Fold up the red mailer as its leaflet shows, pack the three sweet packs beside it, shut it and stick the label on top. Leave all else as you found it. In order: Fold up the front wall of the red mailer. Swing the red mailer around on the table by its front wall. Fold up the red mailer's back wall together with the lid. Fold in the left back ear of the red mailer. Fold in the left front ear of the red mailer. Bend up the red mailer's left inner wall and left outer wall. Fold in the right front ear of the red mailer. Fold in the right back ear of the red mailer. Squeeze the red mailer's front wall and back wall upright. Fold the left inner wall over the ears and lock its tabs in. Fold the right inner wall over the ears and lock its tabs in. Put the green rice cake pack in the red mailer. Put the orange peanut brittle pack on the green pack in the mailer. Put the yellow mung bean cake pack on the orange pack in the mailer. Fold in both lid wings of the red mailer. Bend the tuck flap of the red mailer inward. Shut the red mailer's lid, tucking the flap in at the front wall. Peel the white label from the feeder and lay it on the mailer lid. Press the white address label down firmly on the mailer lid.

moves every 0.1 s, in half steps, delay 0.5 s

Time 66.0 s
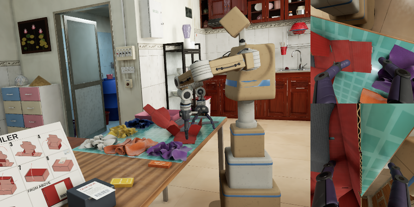C509 R571619689498597475598497481126t500425646i500574646e573530756 L539608624503598519485519403065t500548646i500466636e554518565

L501512498t500501500i500501500
Rt500508503 L503510499t500500496
L503510499t500498494i500498501
L502510501t500499499i500503499
L502508501t500501500i500499500
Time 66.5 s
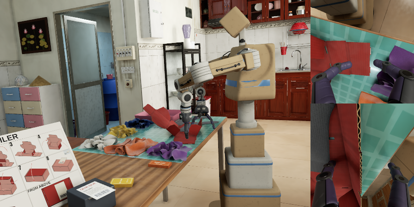C509 R571619689498597475598497481126t500425646i500574646e573530756 L539612623503598518485518403047t500533634i500469631e554520565

L502506501t500499499
L502506501
L501506503
L501508503
L502508501
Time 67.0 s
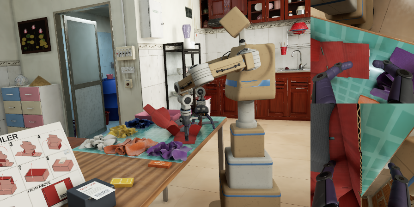C509 R571619689498597475598497481126t500425646i500574646e573530756 L539615622503598518485518403043t500532632i500472630e555523565

L504506501
hold
L502498501
Rt500507503
hold
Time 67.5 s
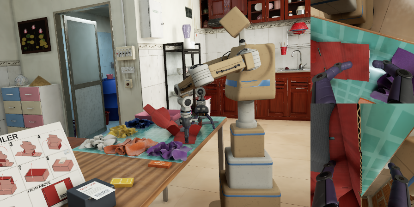C509 R571619689498597475598497481126t500425646i500574646e573530756 L539618622503598518485518403044t500531630i500470631e555524566

hold
hold
L501498503
L499498504
hold
Rt500507502
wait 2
Rt500506502 L499508504499502502500
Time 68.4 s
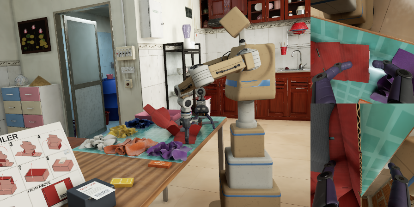C509 R571619689498597475598497481126t500425646i500574646e573530756 L539618622503598518485518403044t500531630i500470631e555525566

L493516506
L495518507
Rt500507503 L500516506
hold
L501502503500500500500
Lt500501501
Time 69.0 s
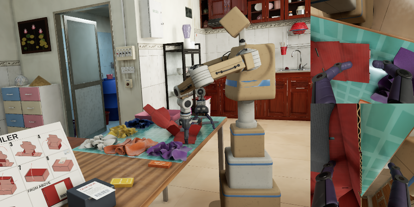C509 R571619689498597475598497481126t500425646i500574646e573530756 L538620623503598518484518403044t500531630i500470631e554526567

hold
hold
L504498506t500501502
L505498510
L506498517t500501502
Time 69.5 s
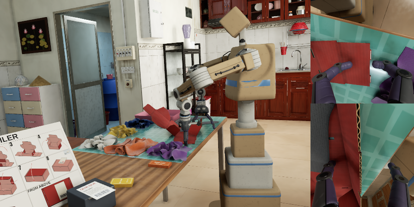C509 R571619689498597475598497481126t500424646i500574646e573530756 L537623623503599517484517403043t500530629i500470631e554527569

L506498524
L506496517
L504494512
L503490508t500496500
L503484508t500495499
L503480508t500493499e495484502
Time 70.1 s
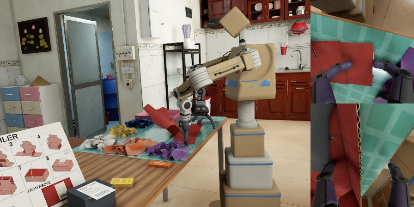C509 R571619689498597475598497481126t500425646i500574646e573530756 L538622626503599517484517403045t500532630i500470631e554527570

L505478510
L505474515t500492497
L504470517t500491497
L506464524t500490496
L506464528t500489496
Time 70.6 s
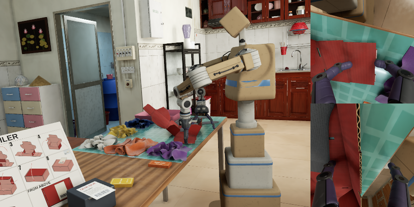C509 R571619689498597475598497481126t500425646i500574646e573530756 L538620627503599517484517403049t500536632i500470631e553526571

L508466533
L507470537t500489497
L508474540
L509478542
L508484540
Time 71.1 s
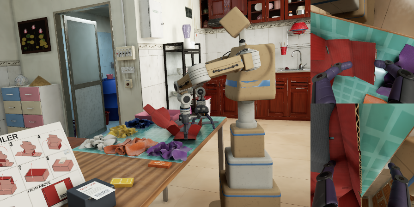C509 R571619689498597476598497480126t500424646i500574646e573530756 L538613629502599517484517403048t500535631i500470631e552522571

L508490533t500499502
L507494522t500501502
Lt500503503
Lt500504503
Lt500505503
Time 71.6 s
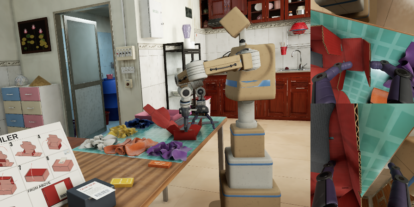C509 R571619690498597475598497480126t500424646i500574646e573530756 L540606638503599517484517403037t500524627i500470631e549518578

Lt500505503
Lt500505503
Rt500507502 Lt500504503
L500496489
L497486469
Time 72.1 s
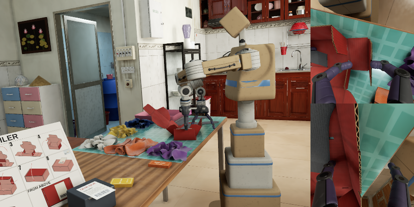C509 R571619690498597475598497480126t500424646i500574646e573530756 L540605640503599517484517403040t500527629i500470631e549518580

L493494441504500500500
L491516419507500498500t500499499
Rt500508503 L492552426510500497500t500499498
L496582455511500498500e522542466
L501574498509500499500e510542497
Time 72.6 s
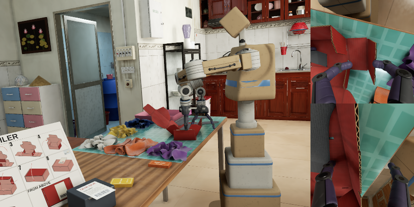C509 R571619690498597475598497481126t500424645i500574646e573530756 L540604638503599517484517403045t500532632i500470631e550517577

L506544539508500501500e498536523
L511504556511500500500
L510470547513500499500
L509466544511500498500
Rt500509503 L510484547504500500500
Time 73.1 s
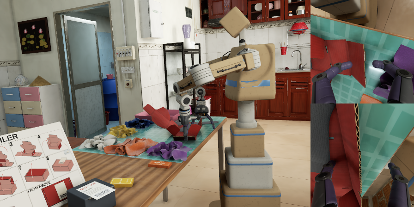C509 R571619689498597475598497480126t500424645i500574646e573530756 L538616624505597524484525404044t500531630i500470631e555523564

Rt500509504 L510498551497500501500
L509502549493500502500
L507490542
L508468535502500501500t500498500
Rt500509503 L508454535506500500500t500495500
